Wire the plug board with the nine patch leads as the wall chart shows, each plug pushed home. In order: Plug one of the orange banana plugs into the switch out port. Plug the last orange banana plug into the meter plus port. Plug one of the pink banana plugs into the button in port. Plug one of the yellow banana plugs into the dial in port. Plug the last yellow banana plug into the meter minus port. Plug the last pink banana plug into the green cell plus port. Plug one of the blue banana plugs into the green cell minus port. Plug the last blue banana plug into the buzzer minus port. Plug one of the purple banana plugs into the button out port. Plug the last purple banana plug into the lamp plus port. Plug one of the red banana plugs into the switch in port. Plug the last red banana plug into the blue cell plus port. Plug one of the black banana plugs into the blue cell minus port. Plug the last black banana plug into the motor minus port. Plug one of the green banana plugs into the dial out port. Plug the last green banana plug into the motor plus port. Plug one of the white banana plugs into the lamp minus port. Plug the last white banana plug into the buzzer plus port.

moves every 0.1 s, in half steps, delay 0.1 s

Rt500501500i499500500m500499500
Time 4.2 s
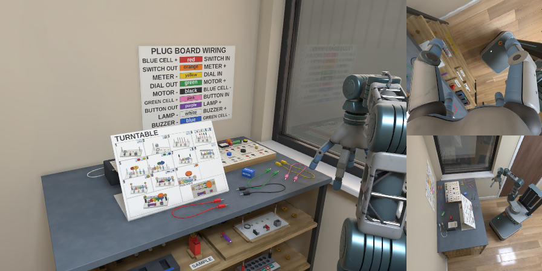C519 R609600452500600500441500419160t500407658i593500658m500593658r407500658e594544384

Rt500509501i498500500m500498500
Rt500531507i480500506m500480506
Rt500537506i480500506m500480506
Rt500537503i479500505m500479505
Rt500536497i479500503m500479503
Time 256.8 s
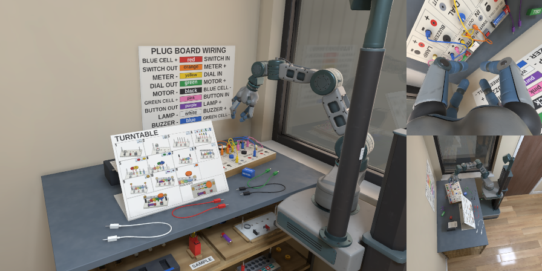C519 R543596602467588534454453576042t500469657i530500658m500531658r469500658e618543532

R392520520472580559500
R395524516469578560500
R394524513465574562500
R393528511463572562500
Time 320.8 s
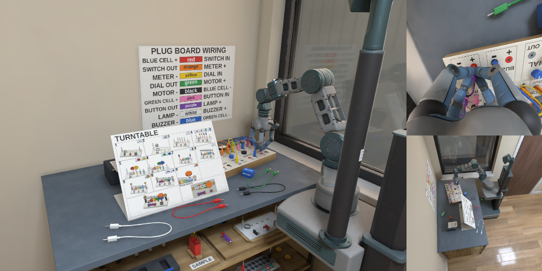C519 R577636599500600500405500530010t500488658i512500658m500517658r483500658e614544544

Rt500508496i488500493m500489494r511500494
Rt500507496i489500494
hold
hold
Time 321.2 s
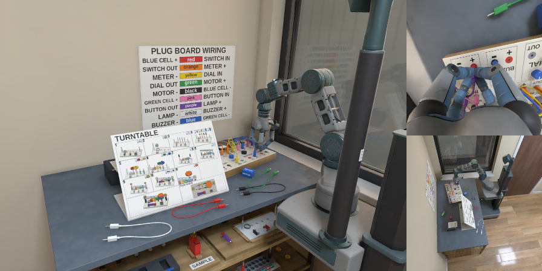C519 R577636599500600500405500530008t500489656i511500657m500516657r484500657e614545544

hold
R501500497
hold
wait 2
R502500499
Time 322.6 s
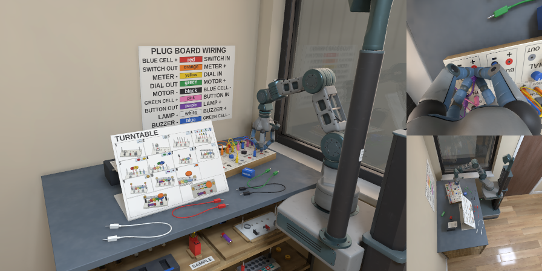C519 R577636598500600500405500530007t500489656i511500657m500516656r484500657e615544543

hold
Rt500509495i485500491m500486492r515500492
Rt500519488i471500479m500472481r528500481
Rt500528479i459500464m500460467r541500466
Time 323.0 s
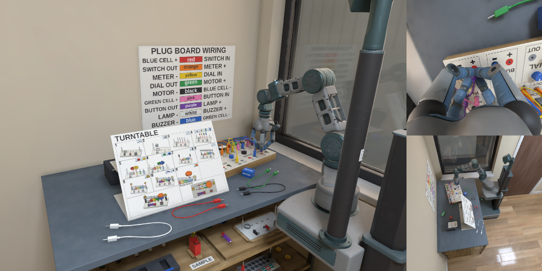C519 R577637598500600500405500530007t500489656i510500657m500515656r484500656e615544543

Rt500528479i459500463m500459466r541500466
R502504499r541500466
hold
hold
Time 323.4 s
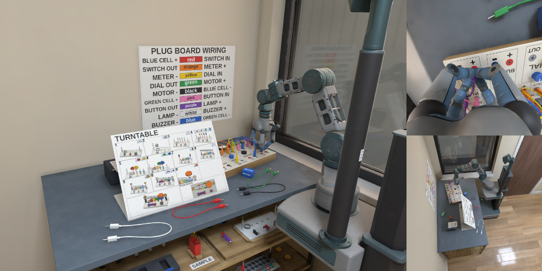C519 R577637598500600500405500530005t500490655i509500656m500514656r485500656e615544543

R500504500
hold
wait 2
R501510497
R502514495
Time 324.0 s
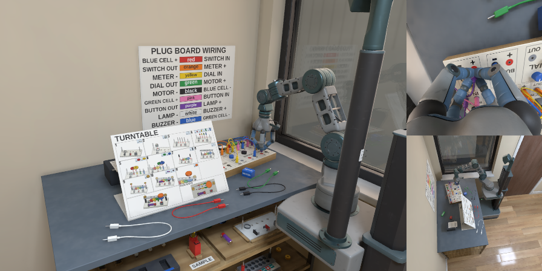C519 R577637598500600500405500530005t500490655i509500656m500514656r485500656e615544543

R503518497
R501516497
R501520497
R502522499
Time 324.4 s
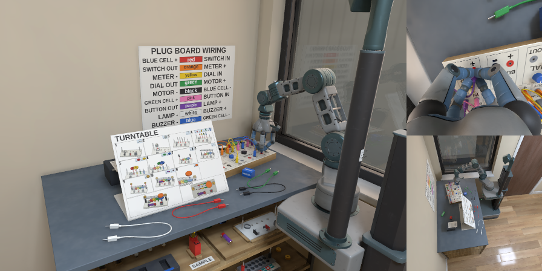C519 R578638598500600501405499530005t500490655i509500656m500514655r485500656e615544543

R502522499
hold
hold
R502522499
R502524499
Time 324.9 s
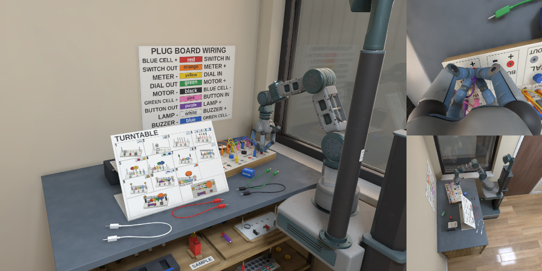C519 R578638598499600501405499530005t500490655i509500656m500514655r486500656e615544543

R502526499
R500520500
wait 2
R501516502t500524482i463500468m500464471r537500471
R501512502t500510493i481500486m500480487r521500487
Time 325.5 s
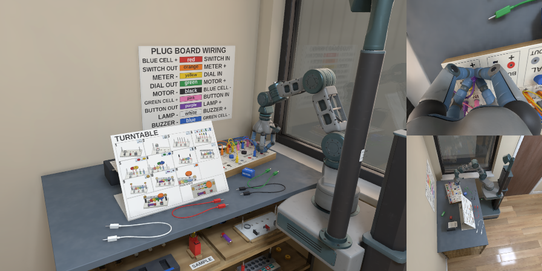C519 R578639597499600501405499530005t500490655i509500656m500514655r486500655e615544543

R501510502t500492500i505500498m500502499r498500499
R500506500t500486502i515500501m500510502r490500502
R500504500t500484503i516500502m500512503r488500503
R500498500t500490502i513500503m500511503r489500503
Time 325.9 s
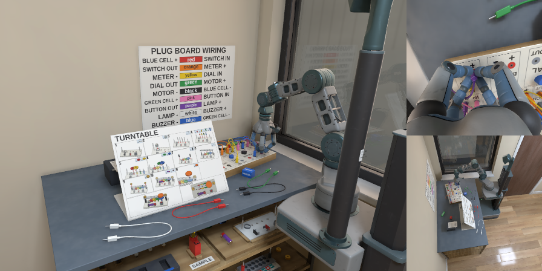C519 R578640597500600500405500530019t500481656i517500656m500519655r481500656e615544543

Rt500497500i505500501m500504501r496500501
R500496500t500501500
R500496500i499500500m500499500r501500500
R500494500r501500500
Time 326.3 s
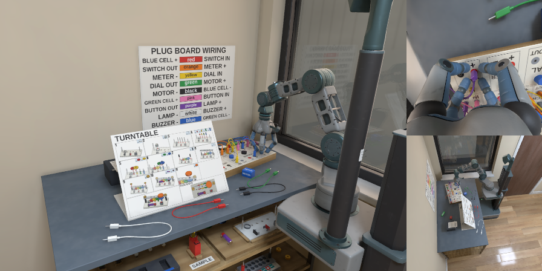C519 R578639597500600500405500530032t500475657i526500657m500526657r474500658e615544543

R500488500
R500478500
R500458500
R501434502
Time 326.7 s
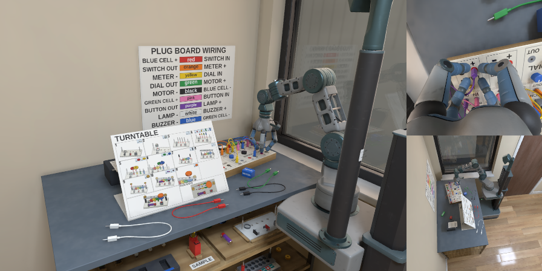C519 R578636597500600500405500530031t500475658i525500657m500525657r475500658e615544542

R500406500
R498386501
R498378501
R500384500
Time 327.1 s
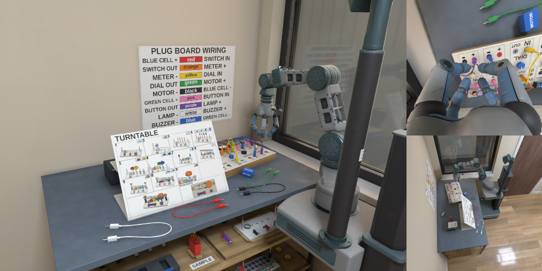C519 R578615598500600500405500530031t500475658i525500657m500525657r475500658e617540538

R500412500
R500444500
R498474501
hold
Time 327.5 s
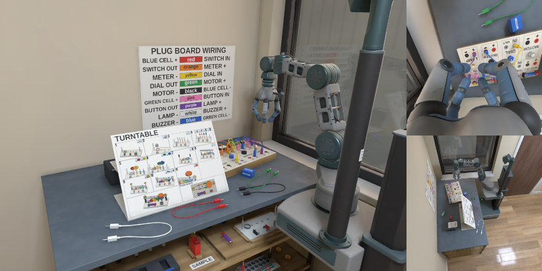C519 R578598597500600500405500530031t500475658i525500657m500525657r475500658e617539537

hold
hold
R494504479495492498500e504502499
R486508454492482495500e504502494
R475512426488472490500e504504494
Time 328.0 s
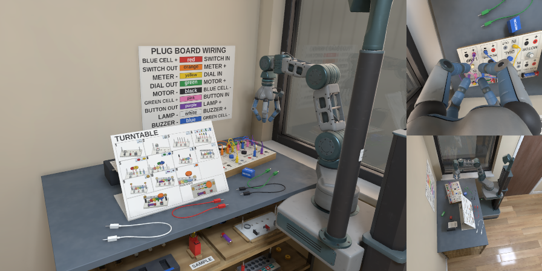C519 R578598597500600499405500530031t500475658i525500657m500525657r475500658e616539537

R469516407484462485500e494504489
R467522395483454483500
R463526386485448482500
R461524380487444481500
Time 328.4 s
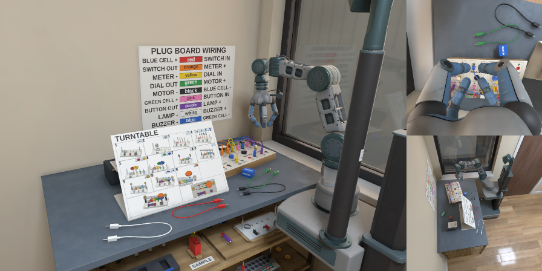C519 R573600581510599491401511507031t500475658i525500657m500525657r475500658e616540535

R464524381489442483500
R460526383491440486500
R456528384493442488500
R447532389493446479500
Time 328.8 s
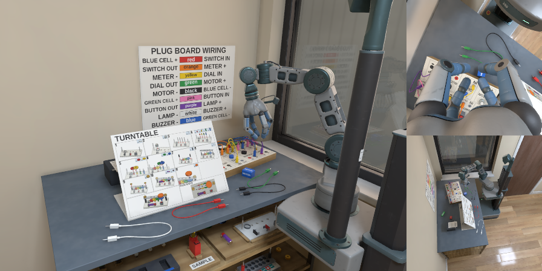C519 R564605553528596493411523461031t500475658i525500657m500525657r475500658e610542530

R440538392493450469500
R430542395493456464500
R429542398496462465500e375528460
R431542402499466468500
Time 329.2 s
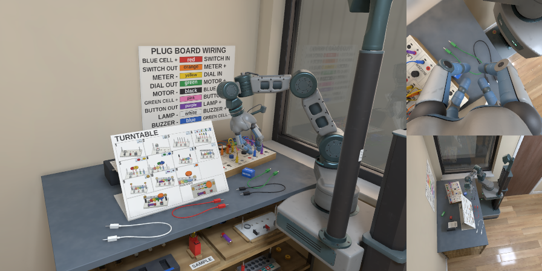C519 R552612530547588503437536431031t500475658i525500657m500525657r475500658e591545524

R432542401501470472500
R432542401503476478500
R431544402502480482500
R430548406501482485500
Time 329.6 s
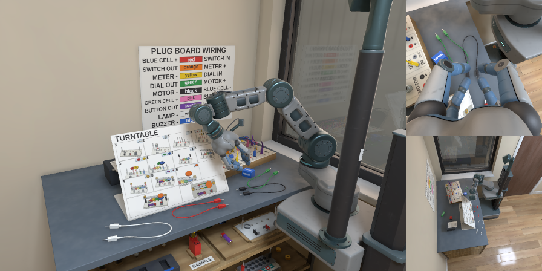C519 R538621510563576515462547420031t500475658i525500657m500525657r475500658e565552512

R430552412501486485500
R433556426505488483500e395558427
R439558443506488481500e397558433
R458554466504492488500e424544455
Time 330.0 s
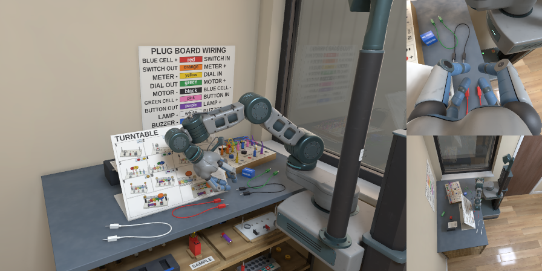C519 R524631492571567524478553418031t500475658i525500657m500525657r475500658e543563496

R482544485502496495500
R497524499
R501508502
hold
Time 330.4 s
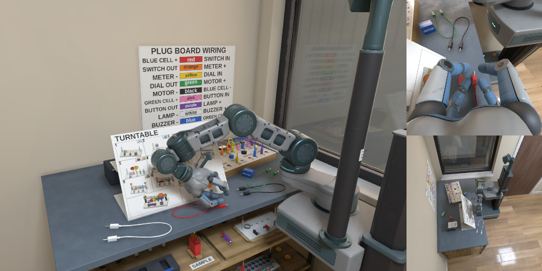C519 R518640487574561528485556418031t500475658i525500657m500525657r475500658e532571489

R501498502
hold
hold
R501516497
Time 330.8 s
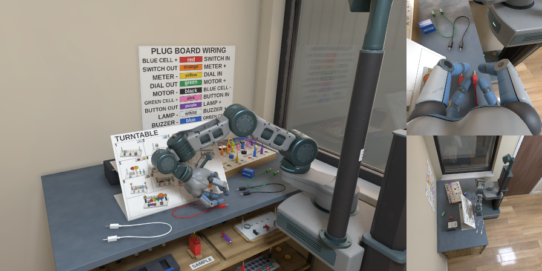C519 R518640487574562528485556418031t500475658i525500657m500525657r475500658e532570490

R501534497
R501538497
R502530499
R500516500
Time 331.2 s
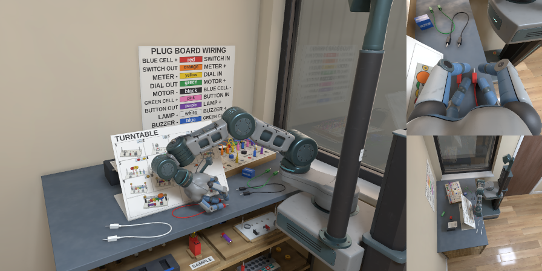C519 R518645487574561528485556418031t500475658i525500657m500525657r475500658e531573489

hold
hold
hold
Rt500507500i493500500m500489498r511500498
Rm500488497r513500497
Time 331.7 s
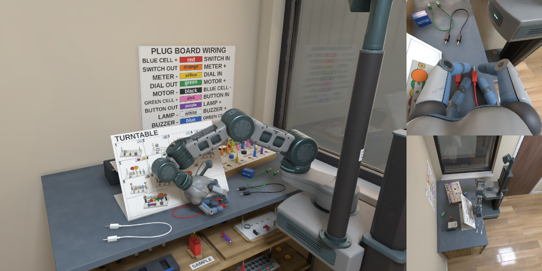C519 R518648487574562528485556418030t500475658i525500657m500524657r476500657e531575490

R503500501r511500497
hold
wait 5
Rm500485493r516500492
Rm500484492r518500491
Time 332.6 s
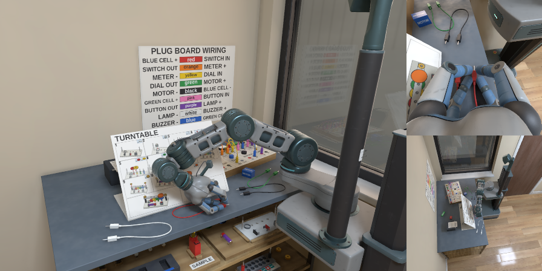C519 R519648487574562528485556418018t500482658i518500657m500519657r482500657e531574490

R500500500r517500491
hold
hold
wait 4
R500476500
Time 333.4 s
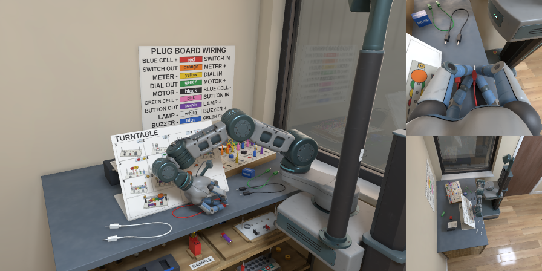C519 R519648487574562528485556418017t500482658i518500657m500518657r483500657e531574490

R503446501498502507500
R514414503493506528500
R528394507488508549500
R536390511484512557500
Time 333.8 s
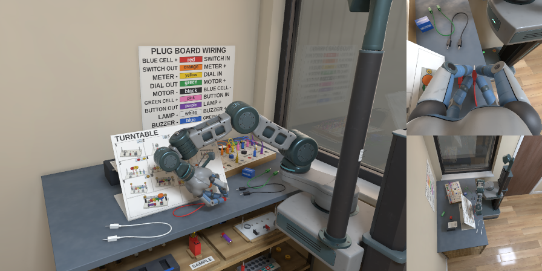C519 R519638487569568526479552418017t500482657i518500657m500518657r483500657e537564492

R534398511484514555500
R529402511484514555500
R534392513482514557500
R540380517483516559500
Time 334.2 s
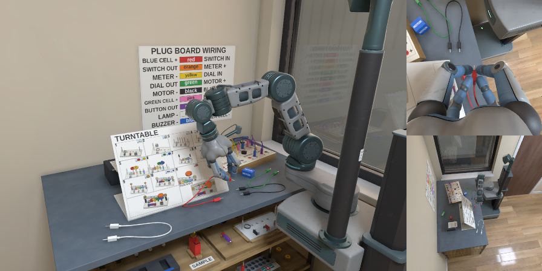C519 R525617488536592511454528416017t500482658i518500657m500518657r483500657e568541503

R538374518485518554500
R537374519489518546500
R535376519491518541500
R538378523493518539500
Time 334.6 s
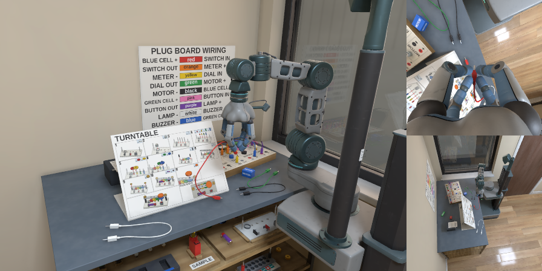C519 R532590491498600499439498421017t500482658i518500657m500518657r483500657e602534513

R542378529494518536500
R546380534493518534500e569524509
R549382542495520534500
R551390547497522533500
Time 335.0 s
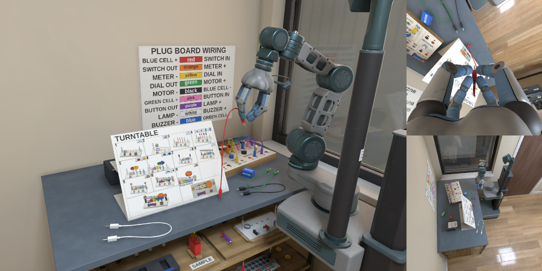C519 R540564497470595496432475431017t500482658i518500657m500518657r483500657e620538517

R548402557503526531500
R541414566508528527500
R529424575511528524500
R523432587513528523500
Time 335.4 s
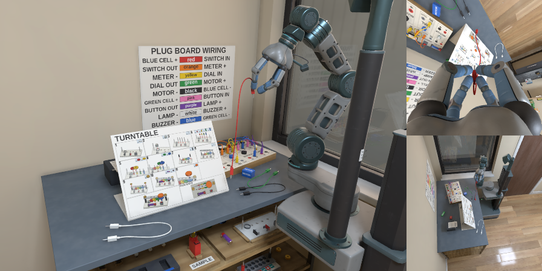C519 R550543509448586504429460443017t500482658i518500657m500518657r483500657e629542514

R520442597514526521500
R513452602514526516500
R500464606517524511500
R484474610518522508500
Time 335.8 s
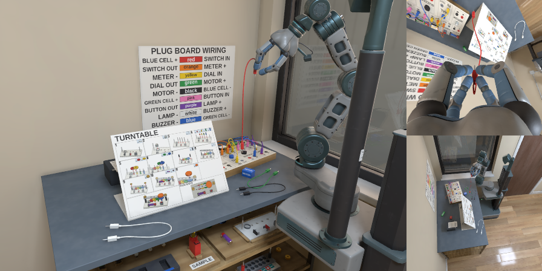C519 R554530529439576521425453453017t500482658i518500657m500518657r483500657e633540509

R464480613517520507500
R447482613518518508500
R434488611517514513500
R428492607514508516500
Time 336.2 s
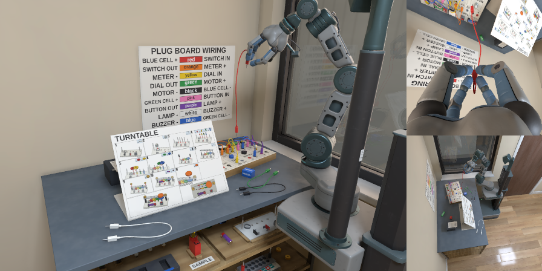C519 R548525552439569538421454459017t500482658i518500657m500518657r483500657e627536509

R425496604511504519500
R418500602511500524500
R409502596509498524500
R402502588509498524500
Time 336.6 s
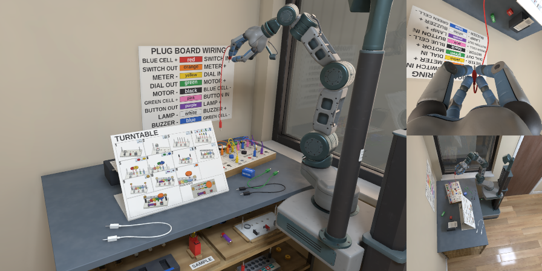C519 R532523573432558546427447457017t500482657i518500657m500518657r483500657e619535514

R395504580509496524500
R389508570509496524500
R389516563509496524500
R387526558506494523500
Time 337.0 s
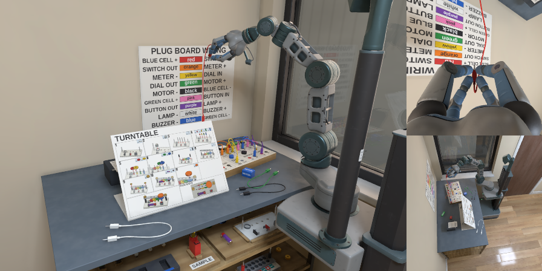C519 R511523590423543546437438453017t500482658i518500657m500518657r483500657e608535522

R385538552501492521500
R388548549498492518500
R393556540497490516500
R403562531497490514500
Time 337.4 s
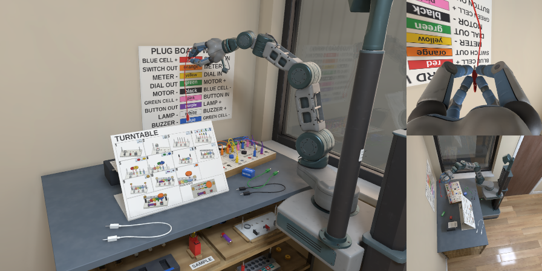C519 R488529600415531543449431449017t500482657i518500657m500518657r483500657e594538532

R419570523496490512500
R430578517496492508500
R436588510497496499500
R441590508498500490500
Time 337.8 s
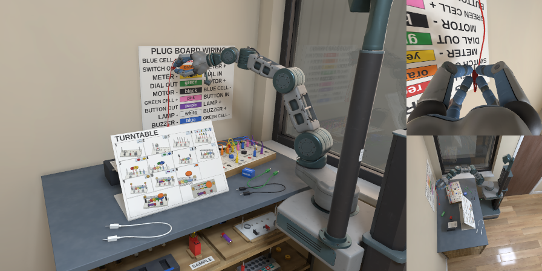C519 R470543605410525536458425448017t500482657i518500657m500518657r483500657e583544540

R453584506497504486500
R475574502497504486500
R505570496500504487500
R528570490499502485500
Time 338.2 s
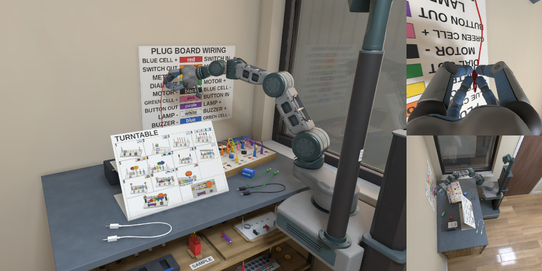C519 R461560607413533537451428450017t500482658i518500657m500518657r483500657e575548541

R538566486498502482500
R541558485495502481500
R544542482495502481500
R543526484494502483500
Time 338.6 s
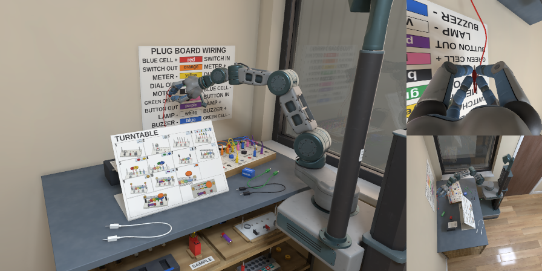C519 R468574604418544537443434452017t500482657i518500657m500518657r483500657e580545538

R527512492
R508504497499500496500
hold
hold
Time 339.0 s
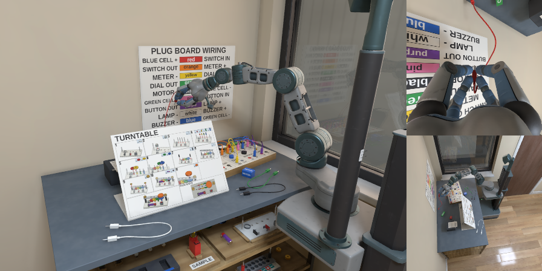C519 R474578602422551537437437454017t500482658i518500657m500518657r483500657e583543536

hold
hold
hold
R533510486497502492500
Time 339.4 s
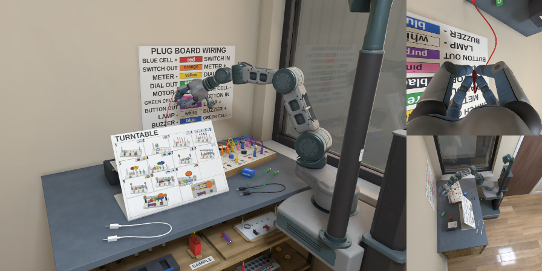C519 R474578602422551537437437454017t500482658i518500657m500518657r483500657e583543536

R567522474495502485500
R585528470493502481500
R585536471493502479500
R585542470493500479500
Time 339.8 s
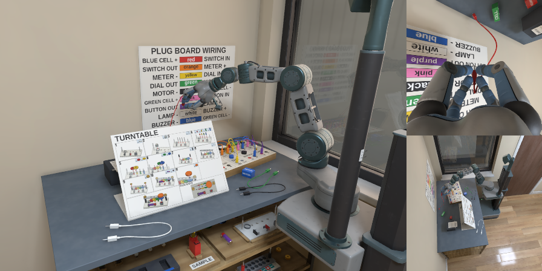C519 R485582598427558536432442456017t500482657i518500657m500518657r483500657e591539532

R588542466491500482500
R587546471492500484500
R581552471492500484500
R575568473489500483500
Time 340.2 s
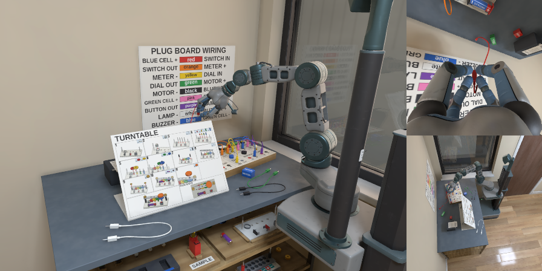C519 R503591591435568534424448460017t500482657i518500657m500518657r483500657e602536527

R572586474490498484500
R560606478493498488500
R546616481495498491500
R531616487496498495500e491508527
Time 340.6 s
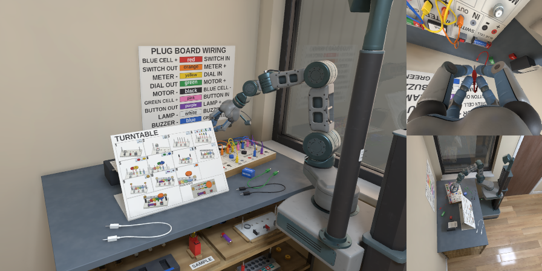C519 R518609586443576529420454462017t500482657i518500657m500518657r483500657e609535525

R523608492497498497500e482512534
R513582495
R504554499
R500528500
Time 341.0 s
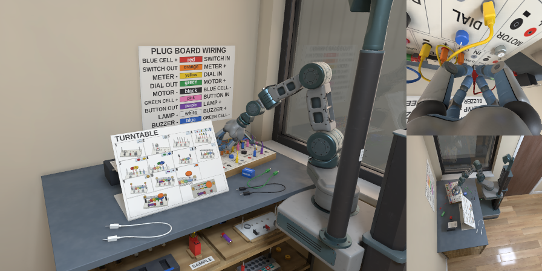C519 R523630584444579527419456462017t500482658i518500657m500518657r483500657e606537531

hold
hold
hold
R499500498
